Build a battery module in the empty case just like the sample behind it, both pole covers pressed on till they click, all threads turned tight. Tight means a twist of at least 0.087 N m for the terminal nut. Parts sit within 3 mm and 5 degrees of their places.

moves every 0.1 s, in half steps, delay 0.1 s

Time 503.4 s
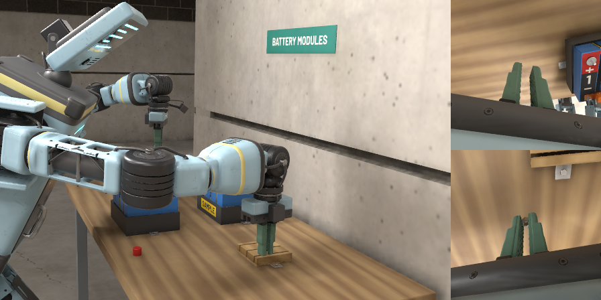C510 R523611531501600500580499560009e465558480 L445581681500600500498500400013e381541721

R403480584501422503500e502490501
R403476584501420503500e505490510
R403474584501420503500
R403472584501422503500
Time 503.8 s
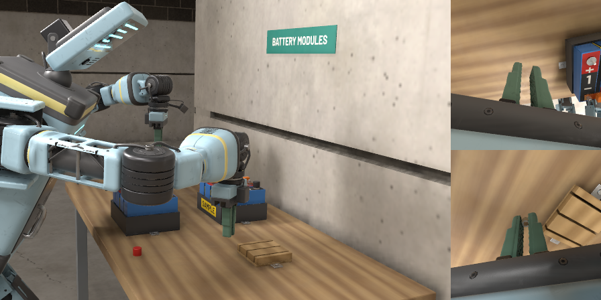C510 R502606549501600500532500595009e465556480 L445581681500600500498500400013e381541721

R404472585502422501500
R405472583500422500500
R404472585499422502500e522482560
R404472585501422503500
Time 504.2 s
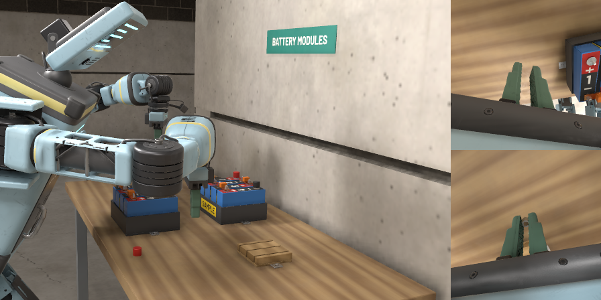C510 R480600567501600500474500597009e469554489 L445581681500600500498500400013e381541721

R405476583501422503500
R405480583500422500500
R405484583500422500500
R406488581502424501500
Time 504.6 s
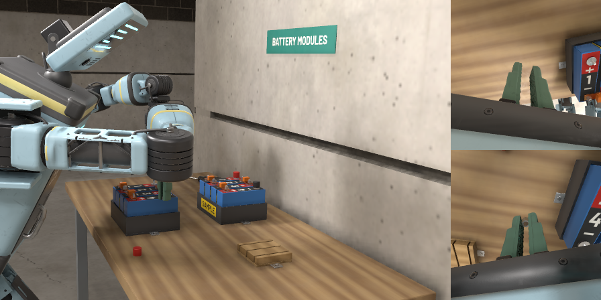C510 R459595585501600500424501565009e473551507 L445581681500600500498500400013e381542721

R412492576501430503500e496490596
R422496567501436503500
R444502550502452501500
R465508530500472500500
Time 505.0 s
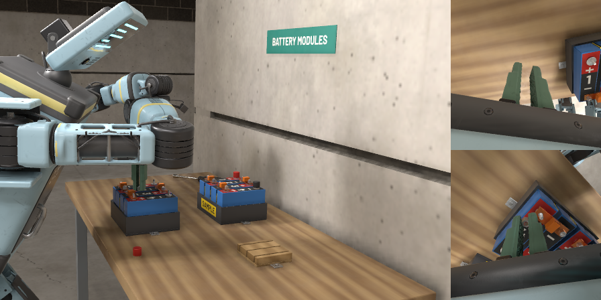C510 R440594600500600500402500518009e472549528 L445581681500600500498500400013e381541721

R486506512500488500500
hold
hold
R500500500
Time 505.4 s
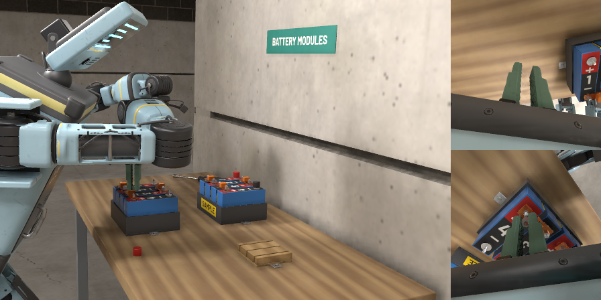C510 R437595602500600500400500510009e470550533 L445581681500600500498500400013e381541721

hold
R500506500502500501500
R498512499503500502500
R499512497
R501508498
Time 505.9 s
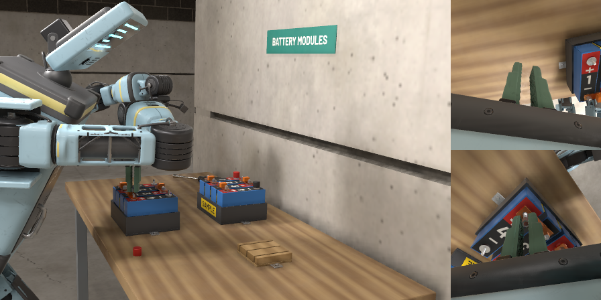C510 R437596602499600501400499510009e471551533 L445581681500600500498500400013e381541721

hold
R502502501
R501502503
R499502502
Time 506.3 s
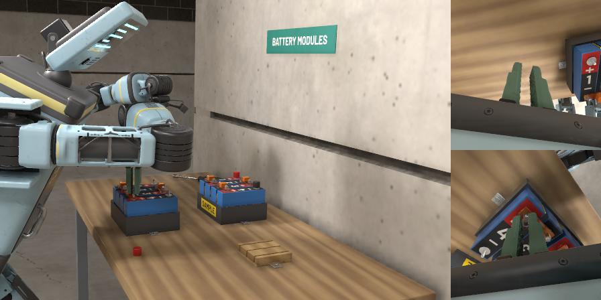C510 R437597602499600501401499510009e471552532 L445581681500600500498500400013e381541721

R497502501
R498502499
R500502500
R500504500
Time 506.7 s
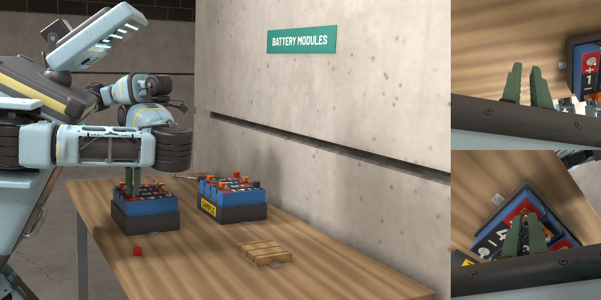C510 R437597602499600501401499510009e471552532 L445581681500600500498500400013e381541721

R500506500
R500506500
R500504500
R500502500
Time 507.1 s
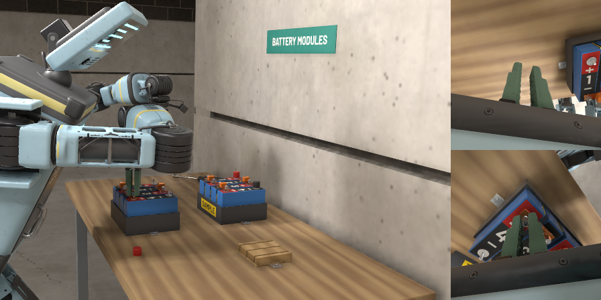C510 R437599602499600501401499510009e471553532 L445581681500600500498500400013e381541721

hold
hold
R500502500500548500500
R500502500500596500500
R500502500500614500500
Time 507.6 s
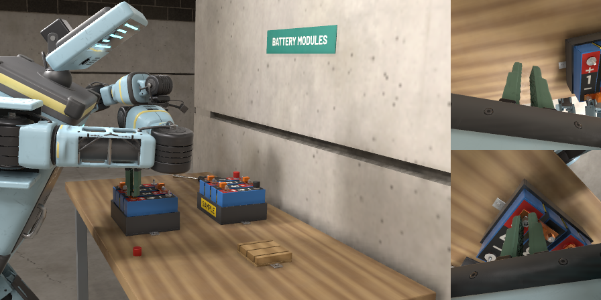C510 R437599602500600502406499534009e471553532 L445581681500600500498500400013e381541721

R499502502499616502500e500498504
R499502502499616502500
R499502502499618502500
R500502500500616500500
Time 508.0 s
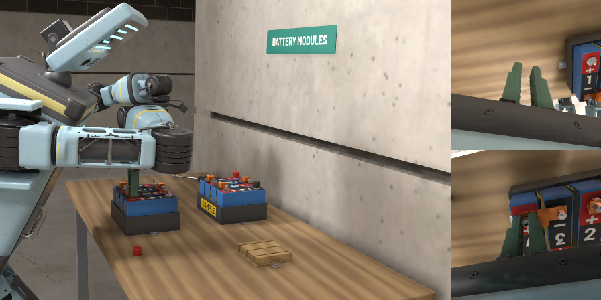C510 R437599602500600501465499594009e471553532 L445581681500600500498500400013e381542721

R499502502500616500500
R499502502499616502500
R499502502499616502500e499500502
R499502502499616502500
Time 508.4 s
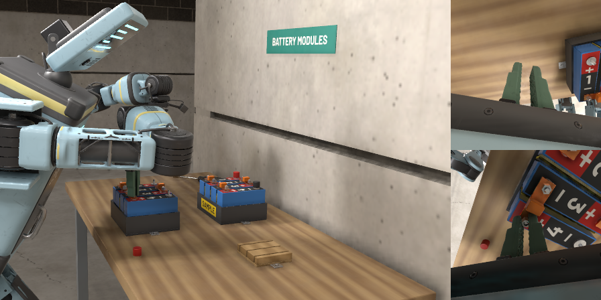C510 R437599602500600501549499587009e470554533 L445581681500600500498500400013e381542721

R499502502502616501500
R499502502502616501500
R499502502501614503500e500502500
R499500502501616503500
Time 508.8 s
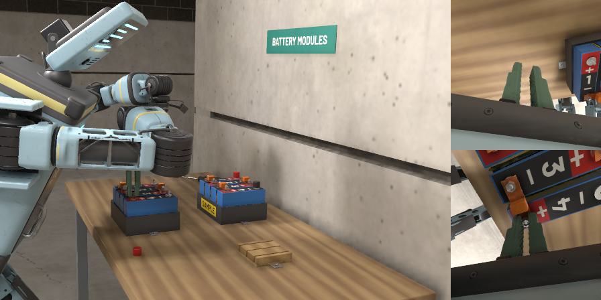C510 R437599602500600501598500518009e470555533 L445581681500600500498500400013e381541721

R500500500500616500500
R500500500500616500500
R499500502502616501500
R501500503501616503500
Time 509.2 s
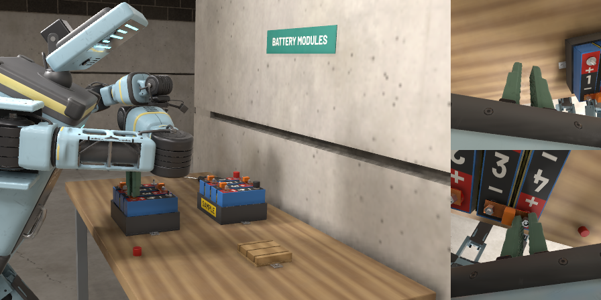C510 R437599602500600501578501437009e470555533 L445581681500600500498500400013e381542721

R499500502499616502500e500502500
R500500500500616500500
R499500502500616500500
R499500502502616501500
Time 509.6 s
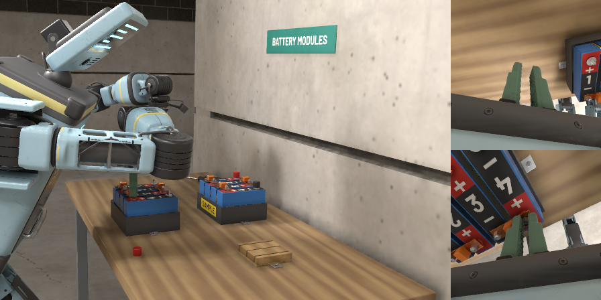C510 R437599602499600501501501400009e470556533 L445581681500600500498500400013e381541721

R499500502500608500500
R499500502500568500500
hold
hold
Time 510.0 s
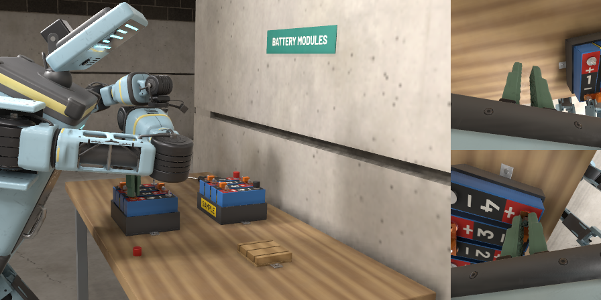C510 R437599602500600501442501418009e470558533 L445581681500600500498500400013e381541721

hold
R500500500500500500510
R500500500500500500505
hold
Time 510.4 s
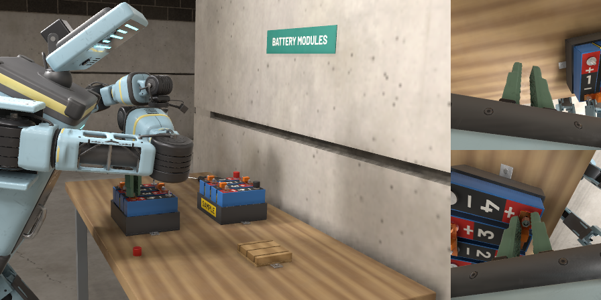C510 R437599602500600501442501418019e470558533 L445581681500600500498500400013e381541721

hold
hold
hold
R500498500e501490498
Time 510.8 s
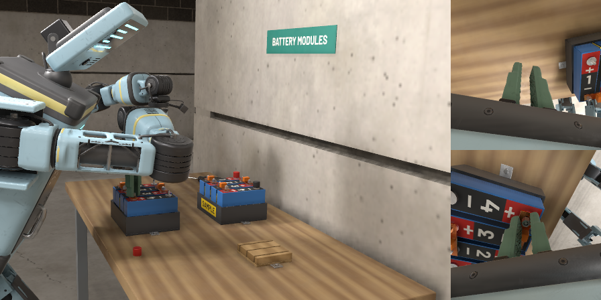C510 R437599602500600501442501418014e470558533 L445581681500600500498500400013e381541721

R500486500e504470498
R500476500500492500500e504456498
R500482500500454500500e502468497
R499492502500412500500e501488498
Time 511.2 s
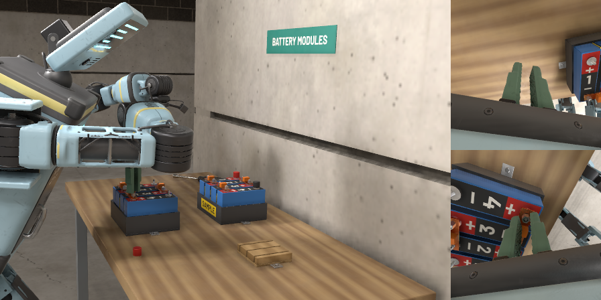C510 R437595602500600501448501415014e471552533 L445581681500600500498500400013e381541721

R500500500500390500500
R502500501500386500500
R502500501500386500500
R500500500500388500500
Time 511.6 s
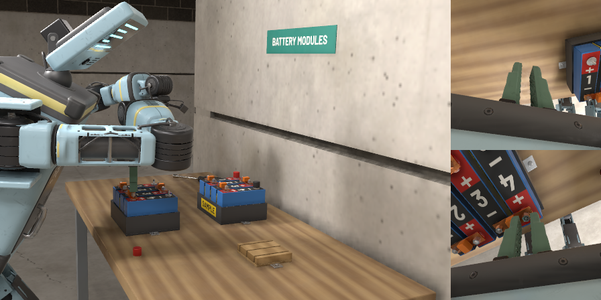C510 R437595602499600501526501403014e471551533 L445581681500600500498500400013e381541721

R500500500501388498500
R500500500501386498500e501496498
R500500500500386500500
R500500500500388500500
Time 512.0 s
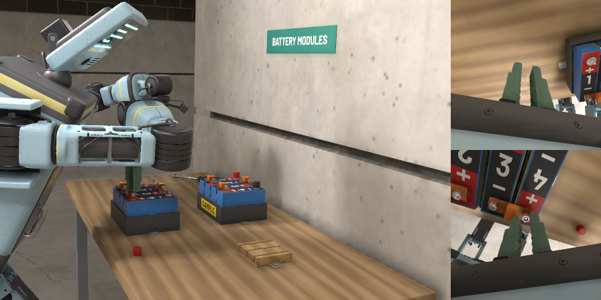C510 R437595602500600501590501456014e471552533 L445581681500600500498500400013e381541721

R500500500500386500500
R500500500500386500500
R500500500500388500500
R500500500501388498500e500494500
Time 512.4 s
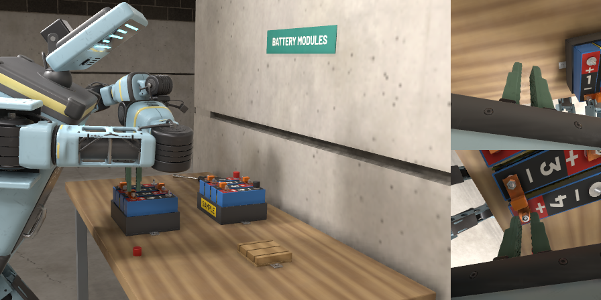C510 R437595602499600501592500539014e471552533 L445581681500600500498500400013e381541721

R500500500501386498500
R500500500501386498500
R500500500500388500500
R500500500500388500500
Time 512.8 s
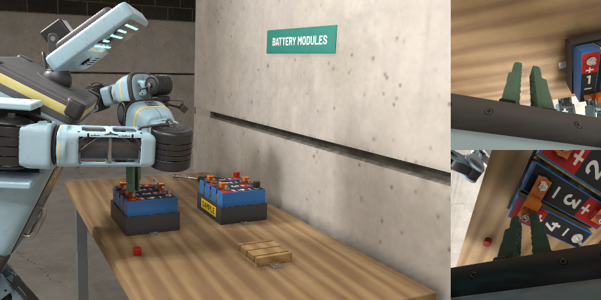C510 R437595602500600501531499595014e471552533 L445581681500600500498500400013e381541721

R500500500500388500500
R500500500501386498500
R500500500501386498500e501494498
R500500500500386500500
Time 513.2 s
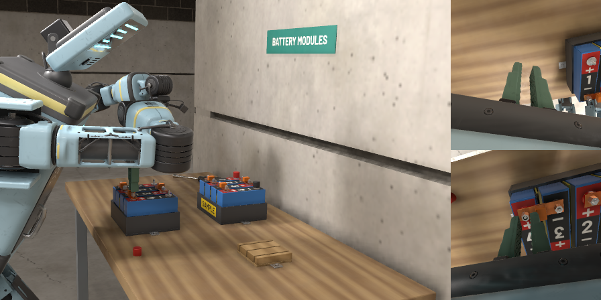C510 R437595602500600501449499586014e471553533 L445581681500600500498500400013e381541721

R500500500500386500500
R500500500501388498500
R500500500501390498500
R500510500500426500500
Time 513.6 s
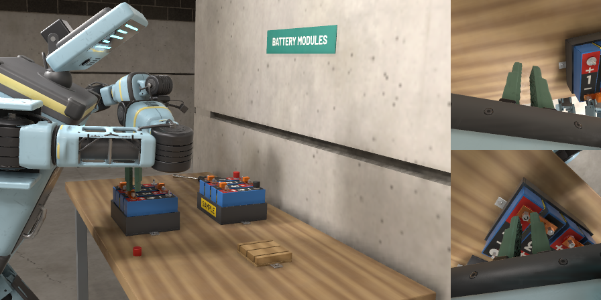C510 R437595602500600501402500519014e471552533 L445581681500600500498500400013e381542721

R500522500500470500500
R500518500500494500500
R500508500
hold
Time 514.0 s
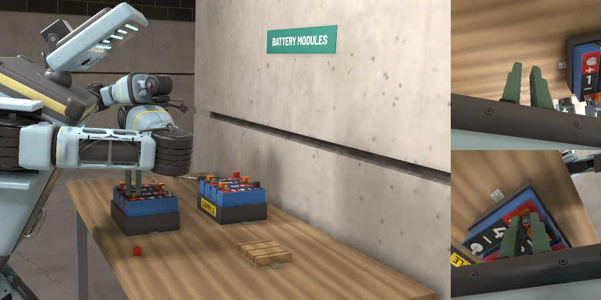C510 R437598602500600501400500495014e470554533 L445581681500600500498500400013e381542721

hold
R500500500500500500486
hold
hold
hold
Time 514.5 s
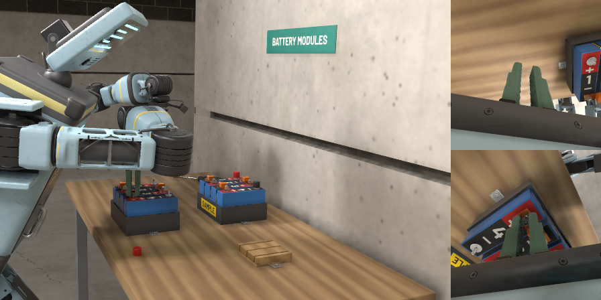C510 R437599602500600501400500495010e470554533 L445581681500600500498500400013e381542721

R500498500500504500500
R500498500500538500500
R500498500500582500500e501496498
R500500500500608500500
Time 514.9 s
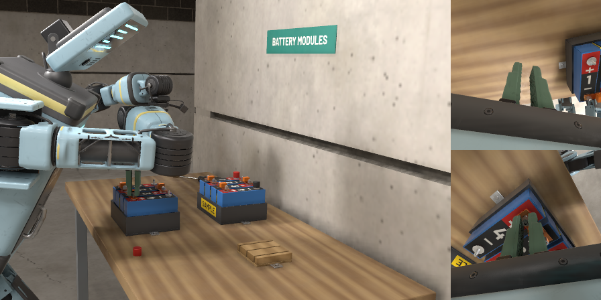C510 R437599602500600501400500507009e470555533 L445581681500600500498500400013e381542721

R500500500500612500500
R499500502499614502500
R499500502499614502500
R499500502500614500500e500498500
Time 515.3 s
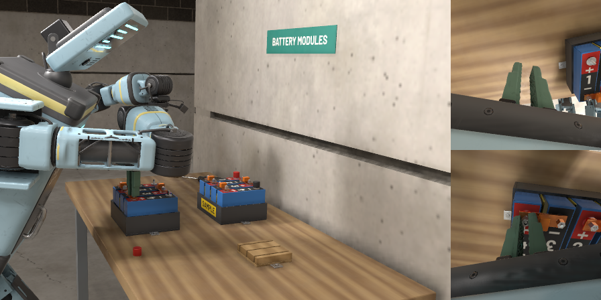C510 R437599602500600501438499578009e470555533 L445581681500600500498500400013e381542721

R499500502500612500500
R499500502502612501500
R499500502502614501500
R499500502499614502500
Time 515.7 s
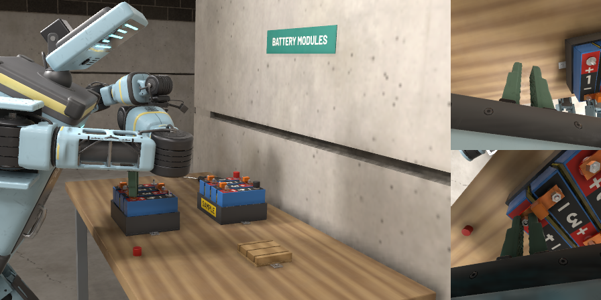C510 R437599602500600501517499598009e470555533 L445581681500600500498500400013e381541721

R499500502499614502500
R499500502502614501500e500500500
R499500502502612501500
R499500502500614500500
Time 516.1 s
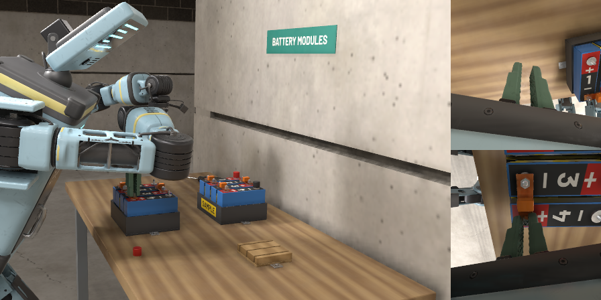C510 R437599602500600501586500551009e470556533 L445581681500600500498500400013e381541721

R499500502500614500500
R501498503502612501500
R501498503502612501500
R501500503500614500500
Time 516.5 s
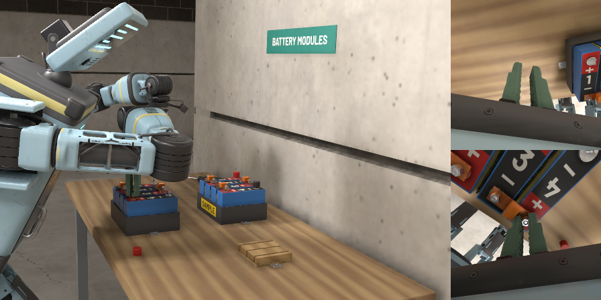C510 R437599602500600501595501469009e470558533 L445581681500600500498500400013e381542721

R501500503500614500500e500500500
R501500503502612501500
R501500503502612501500
R501500503500612500500
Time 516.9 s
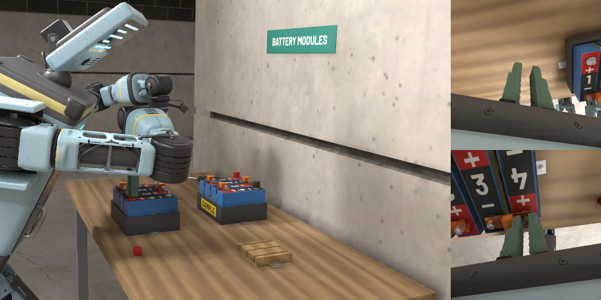C510 R437599602499600501539501408009e470559533 L445581681500600500498500400013e381541721

R501500503500614500500
R501500503500614500500
R501500503500584500500
R501498503500538500500
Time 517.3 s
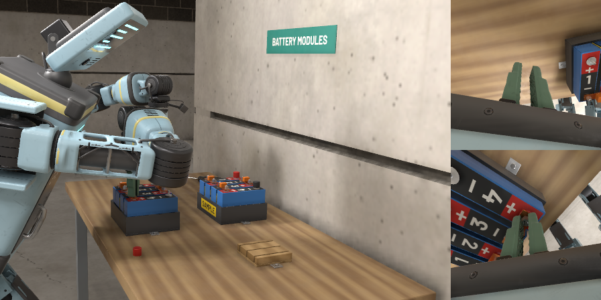C510 R437599602499600501457501410009e470561533 L445581681500600500498500400013e381542721

hold
hold
R500498500503500499510
R500498500503500499505
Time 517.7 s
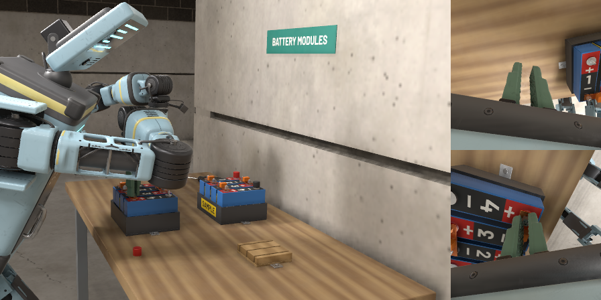C510 R437599602499600501442500419009e469561534 L445581681500600500498500400013e381542721

R500498500500498500500
R500500500
R500498500e502486501
R500486500e505468496
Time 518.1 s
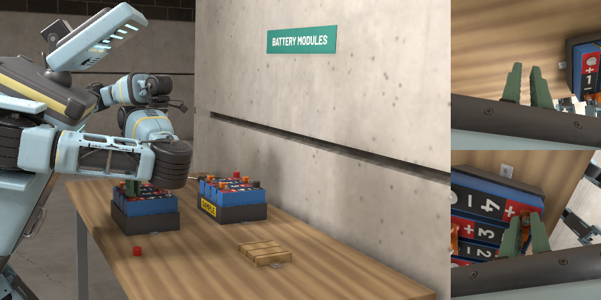C510 R437598602499600501442501418014e469561533 L445581681500600500498500400013e381541721

R500478500500490500500e507444497
R500484500500448500500e506438494
R500494500500408500500e502466497
R500498500500390500500
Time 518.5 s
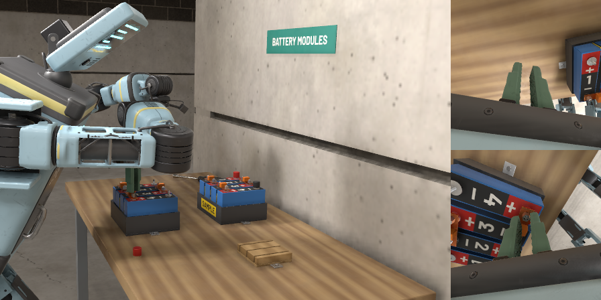C510 R437595602500600501457501410014e471551533 L445581681500600500498500400013e381542721

R501502498500388500500
R500500500500388500500
R500500500500388500500
R500500500501386498500
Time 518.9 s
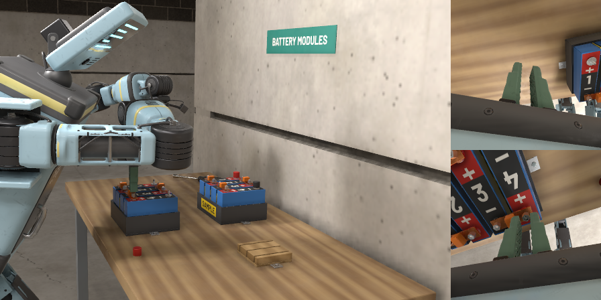C510 R437595602499600501538501407014e471551533 L445581681500600500498500400013e381541721

R502500501501386498500e501496498
R500500500500386500500
R500500500500386500500
R500500500500386500500
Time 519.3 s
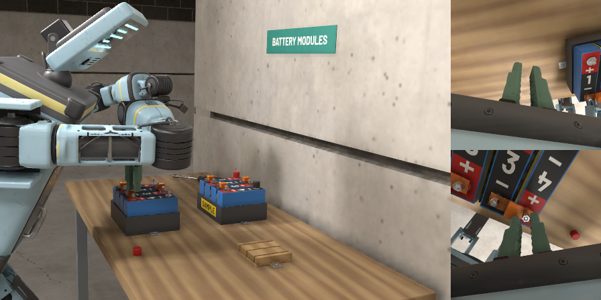C510 R437595602500600501595501468014e471551533 L445581681500600500498500400013e381541721

R500500500501388498500
R500500500501388498500
R500500500500386500500e500494500
R500500500500386500500
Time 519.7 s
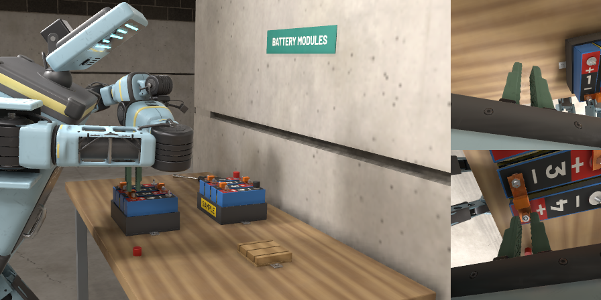C510 R437595602500600501587499550014e471552533 L445581681500600500498500400013e381541721

R500500500501386498500
R500500500501388498500
R500500500500388500500
R500500500500388500500
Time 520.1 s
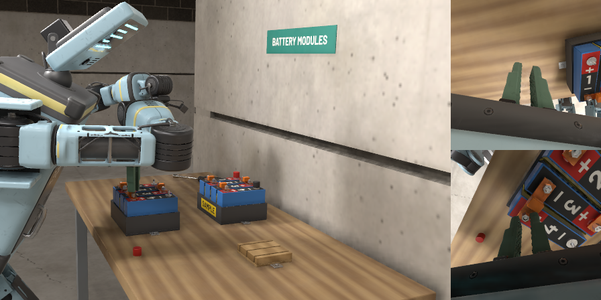C510 R437595602500600502519499598014e471552533 L445581681500600500498500400013e381541721

R500500500501386498500
R500500500501386498500e500494500
R500500500500388500500
R500500500500386500500
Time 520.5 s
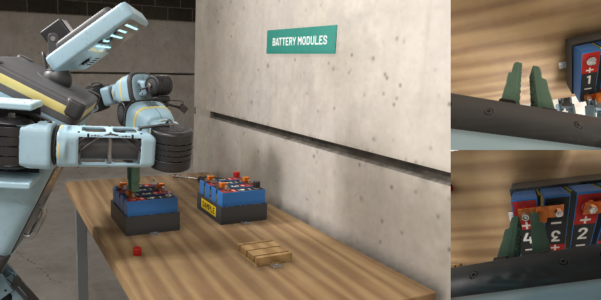C510 R437595602500600502439499579014e471552533 L445581681500600500498500400013e381541721

R500500500501386498500
R500500500501392498500
R500512500500430500500
R500524500500474500500
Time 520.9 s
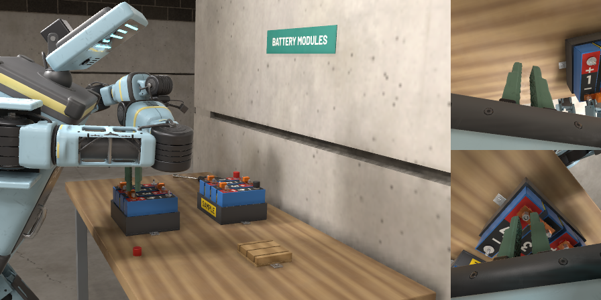C510 R437595602500600502400500507014e471552533 L445581681500600500498500400013e381541721

R500518500
R500506500
hold
hold
R500500500500500500486
